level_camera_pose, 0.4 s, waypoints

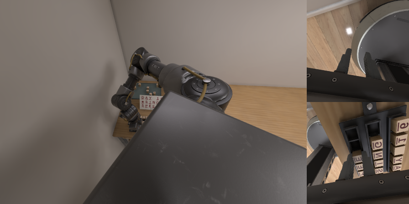R -103 685 295, 14 99 -2, 8 0 100, 19. L -154 1093 -277, 0 100 -1, 53 0 85, 30. Base. Head -58 53. Camera 1573, 0 79 61, 100 0 0
R474671324514599498508500600019 L461773181500600499553500585030 B500500500 E500500

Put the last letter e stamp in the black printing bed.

R474671324514599498508501600030 E502500
